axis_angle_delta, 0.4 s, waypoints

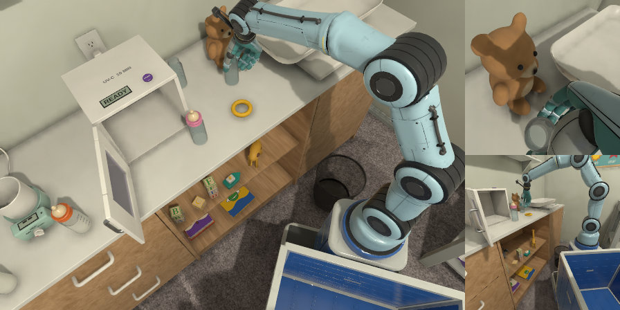R 602 585 939, -28 38 -88, 90 -21 -38, 49, tips 18 22 147, 25 89 149, 4 90 149, -15 85 145, -32 87 130. Camera -146 290 1720, 45 21 -87, 29 -95 -7

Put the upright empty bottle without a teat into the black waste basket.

position: 0.0 0.0 3.4; gripper: 3.4; thumb: 0.1 0.9 -0.1; index: 0.0 -0.7 -0.1; middle: 0.0 -0.5 -0.1; ring: 0.0 -0.1 0.0; little: 0.0 -0.1 0.0
